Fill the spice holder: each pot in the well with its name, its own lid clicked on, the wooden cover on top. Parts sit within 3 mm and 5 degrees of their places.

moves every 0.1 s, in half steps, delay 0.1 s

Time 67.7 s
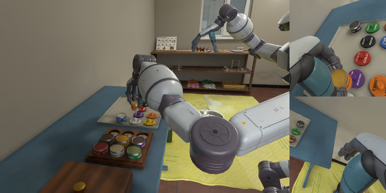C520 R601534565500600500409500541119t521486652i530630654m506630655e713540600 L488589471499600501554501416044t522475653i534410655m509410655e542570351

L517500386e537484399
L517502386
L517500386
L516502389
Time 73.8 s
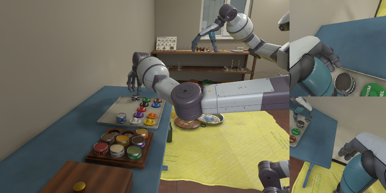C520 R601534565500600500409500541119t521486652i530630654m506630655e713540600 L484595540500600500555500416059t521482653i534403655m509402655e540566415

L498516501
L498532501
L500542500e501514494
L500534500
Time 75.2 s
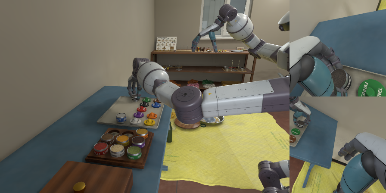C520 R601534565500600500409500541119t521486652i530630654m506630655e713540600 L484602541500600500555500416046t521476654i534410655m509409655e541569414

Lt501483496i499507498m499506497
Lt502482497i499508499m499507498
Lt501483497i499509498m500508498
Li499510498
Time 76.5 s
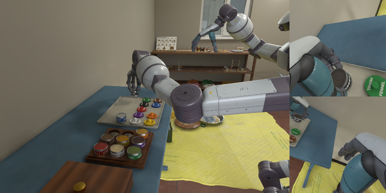C520 R601534565500600500409500541119t521486652i530630654m506630655e713540600 L484591534499600500555500416044t521475653i534411655m509410654e538565406

L494496385e491510391
L494500385e498512394
L494502385e503512395
L493500383e507508397
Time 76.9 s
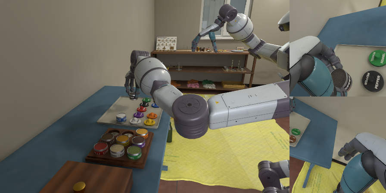C520 R601534565500600500409500541119t521486652i530630654m506630655e713540600 L483589509499600500555501416044t521475653i534411655m509410654e537568384

L493502383e510506398
L494500385e514504400
L494500385e519504401
L494500385e524500401
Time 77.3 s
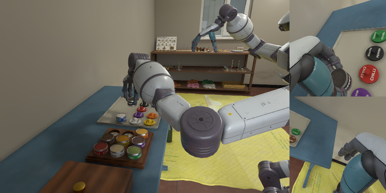C520 R601534565500600500409500541119t521486652i530630654m506630655e713540600 L481589485499600500555501416044t521475653i534411655m509410654e539569363

L494500385e526496404
L494500385e528494408
L494502385e532494410
L492500386e535490410
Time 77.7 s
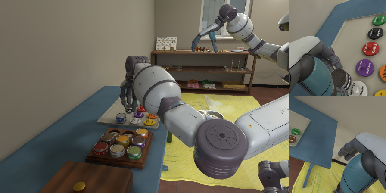C520 R601534565500600500409500541119t521486652i530630654m506630655e713540600 L481589462499600500555501416044t521475653i534411655m509410654e545569343

L493502387e539488413
L493502395
L495504405
L496508428499502498500
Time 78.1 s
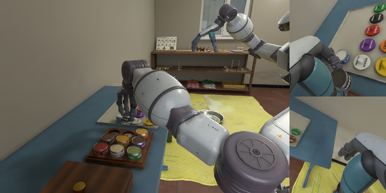C520 R601534565500600500409500541119t521486652i530630654m506630655e713540600 L479589442499600500555501416044t521475653i534411655m509410654e553567325

L497510452
L497510478
hold
L500498500
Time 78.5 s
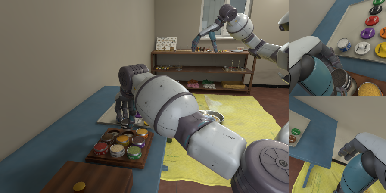C520 R601534565500600500409500541119t521486652i530630654m506630655e713540600 L479591428500600500554500416044t521475653i534411655m509410654e557566318

hold
hold
L500500500
L500510500
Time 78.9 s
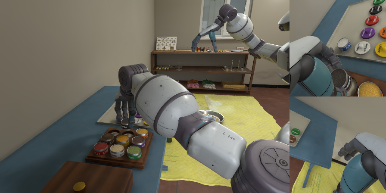C520 R601534565500600500409500541119t521486652i530630654m506630655e713540600 L479591428500600500554500416044t521475653i534411655m509410654e557566318

L500524500
L502536499
L501538497
L499534498
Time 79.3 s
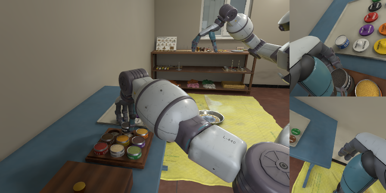C520 R601534565500600500409500541119t521486652i530630654m506630655e713540600 L479596428500600500554500416044t521475653i534411655m509410654e558568317

L500530500
L501524502
hold
hold
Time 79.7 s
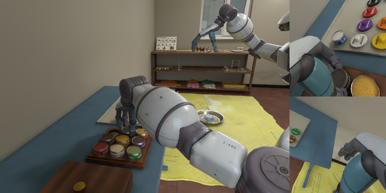C520 R601534565500600500409500541119t521486652i530630654m506630655e713540600 L479602428500600500554500416044t521475653i534411655m509410654e559570317

hold
Lt500492499i499505499m500504499
Lt499500500i500501500m500501500
Lt500501500i500499500m500499500
Li500499500
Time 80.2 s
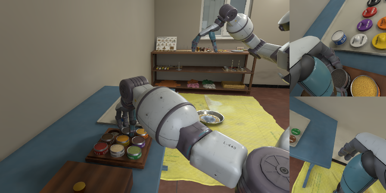C520 R601534565500600500409500541119t521486652i530630654m506630655e713540600 L479602428500600500554500416045t521476653i534411655m509410654e559570317

Lt501500500i500499500m500499500
Lt500501500i500499500m500499500
Lt500504500i500495500m500495500
Lt500505500
Lt500502500m500497500
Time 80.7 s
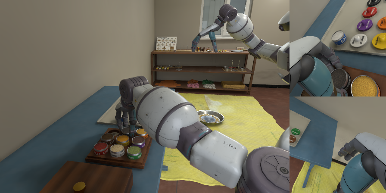C520 R601534565500600500409500541119t521486652i530630654m506630655e713540600 L479602428500600500554500416050t521478653i534408655m509408654e559570317

hold
L500490500t501501500i500498500m500498500
L500474500e496486501
L496458512e488482510
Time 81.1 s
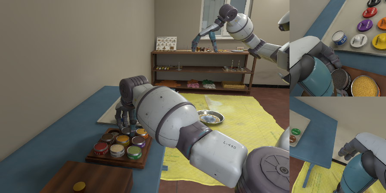C520 R601534565500600500409500541119t521486652i530630654m506630655e713540600 L479601428500600500554500416057t521481653i534404655m509404654e559570317

L490448535
L482456564
L475474590
L472492604
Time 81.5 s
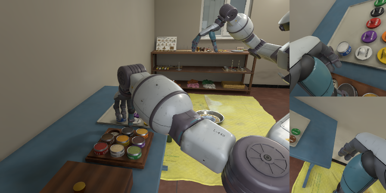C520 R601534565500600500409500541119t521486652i530630654m506630655e713540600 L477591437500600500554500416059t521482653i534403655m509403654e554567323

L471500610
L472504604
L474508596e469500585
L480514575
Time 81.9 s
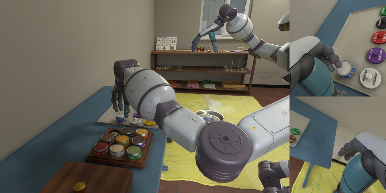C520 R601534565500600500409500541119t521486652i530630654m506630655e712540600 L471591458501600500554499416059t521482653i534403655m509402654e545569343

L485520550
L492520524
L495510508
L498502501
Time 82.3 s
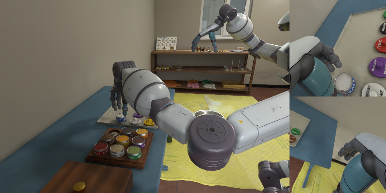C520 R601534565500600500409500541119t521486652i530630654m506630655e713540600 L468595467501600500554499416059t521482653i534403655m509402654e541570353

hold
hold
hold
L500516500
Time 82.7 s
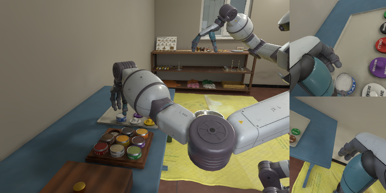C520 R601534565500600500409500541119t521486652i530630654m506630655e713540600 L468595467500600500554500416059t521482653i534403655m509402654e541570354

L501532502
L501540502
L500534500
L502522499
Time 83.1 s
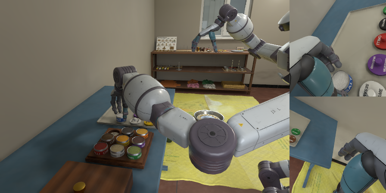C520 R601534565500600500409500541119t521486652i530630654m506630655e713540600 L468600468500600500554500416059t521482653i534403655m509402654e542573353

hold
hold
Lt500498500i500502500m500502500
Lt500494500i500506500m500505500
Lt500491500i500509500m500509500
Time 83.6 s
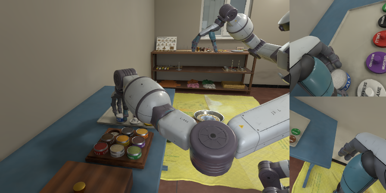C520 R601534565500600500409500541119t521486652i530630654m506630655e713540600 L468603467500600500554500416058t521482653i534403655m509403654e543574353

Lt500495500i500506500m500505500
Lt500496500i500506500m500505500
Li499502499m500501499
Lt500490499i499504499m500504499
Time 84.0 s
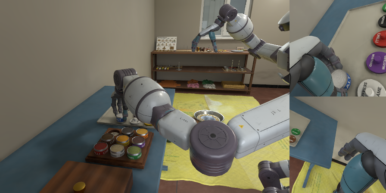C520 R601534565500600500409500541119t521486652i530630654m506630655e713540600 L468603467500600500554500416046t522477654i534411655m509409655e543574353

Lt501484497i499506499m500506498
Lt501483497i499507499m500507498
Lt501483497i499510499m499509498
Li499510498
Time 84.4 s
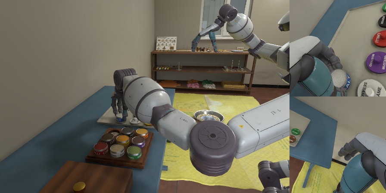C520 R601534565500600500409500541119t521486652i530630654m506630655e713540600 L468603467500600500554500416044t521474653i534411655m509410654e543574353

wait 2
L500484500
L498466497
L496446483
L496442464
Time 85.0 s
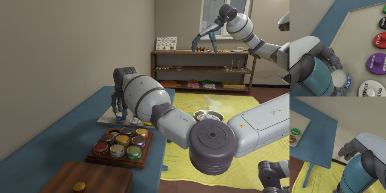C520 R601534565500600500409500541119t521486652i530630654m506630655e713540600 L468600467500600500554500416044t521475653i534411655m508410654e542573353

L492448436e507472455
L486466413e514476438
L484484398
L487496399
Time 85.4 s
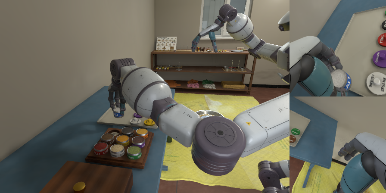C520 R601534565500600500409500541119t521486652i530630654m506630655e713540600 L466590456500600500554500416044t521475653i534411655m508410654e543568345

L488502408
L488504419
L491508442
L494510461
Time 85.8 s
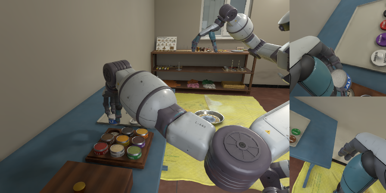C520 R601534565500600500409500541119t521486652i530630654m506630655e713540600 L464590437500600500554500416044t521475653i534411655m508410654e549567333

L497508481
hold
hold
hold
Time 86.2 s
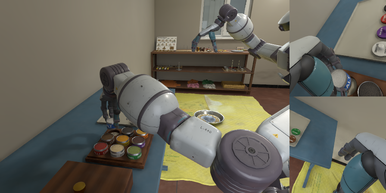C520 R601534565500600500409500541119t521486652i530630654m506630655e713540600 L463591431500600500554500416044t521475653i534411655m508410654e550567329

hold
L501516502
L502532503
L501542502e506510494
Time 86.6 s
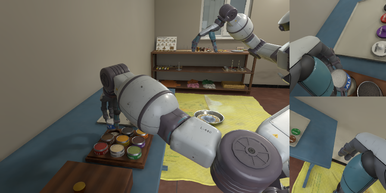C520 R601534565500600500409500541119t521486652i530630654m506630655e713540600 L463593432500600500554500416044t521475653i534411655m508410654e550568330

L498536501
L500532500
L501526502
L500516500
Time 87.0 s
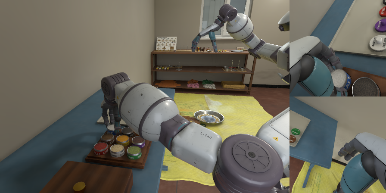C520 R601534565500600500409500541119t521486652i530630654m506630655e713540600 L463600432500600500554500416044t521475653i534411655m508410654e551570329

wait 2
Lt501487498i499507499m500506499
Lt500496500i500502500m500502500
Lt500501500i500499500m500499500
L500502500
Li500499500
Lt500501500i500499500m500499500
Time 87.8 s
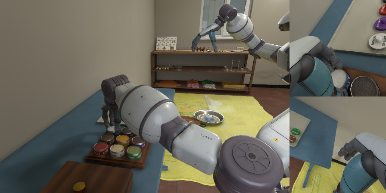C520 R601534565500600500409500541119t521486652i530630654m506630655e713540600 L463602432500600500554500416047t521477654i534410655m508409655e552571329

Lt500503500i500497500m500497500
Lt500505500i500494500m500494500
Lt500504500i500495500m500496500
Lt500501500i500498500
L500496500
L501482502t501501500i500498500m500499500
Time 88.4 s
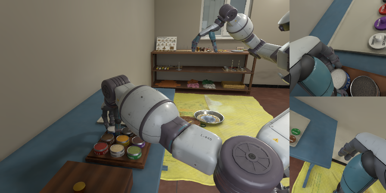C520 R601534565500600500409500541119t521486652i530630654m506630655e713540600 L463602432500600500554500416057t521481654i534404655m509403655e552571329

L503464505t501497500i500502500m500502500
L515454523t500493500i500506500m500506500
L530458545t500490500i500510500m500509500
L546474570t500488500i500511500m501511500e488494522
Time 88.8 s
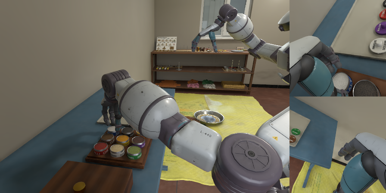C520 R601534565500600500409500541119t521486652i530630654m506630655e713540600 L464596433500600500554500416052t522478654i534406655m509405655e551569330

L555486584t500488500i500511500m501511500e485498529
L563496593t500490500i500506500m500506500e485506536
L564500594t500496500i500506500m500506500e483510544
L563500593t500500499i500502499m500502499e483508547
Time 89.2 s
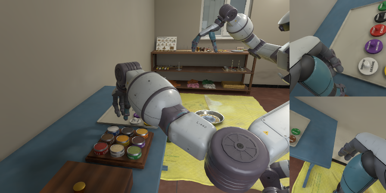C520 R601534565500600500409500541119t521486652i530630654m506630655e713540600 L475592449500600500554500416026t521465654i534419655m509418655e548569336

L563500593t500496498i500505499m500504499
L561500594t500498500i500501500m500502500
L561500594t500496500i500502500m500502500
L563502593t501492498i499504499m500504499
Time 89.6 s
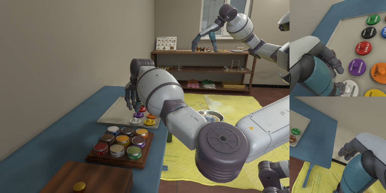C520 R601534565500600500409500541119t521486652i530630654m506630655e712540600 L487592469500600500554500416018t522461653i534423654m509422654e544571346

L563502593t500501500i500499500m500501500e485506565
L563500593i500498500m500499500e484502568
L563498593e487504571
L563502593e490508576
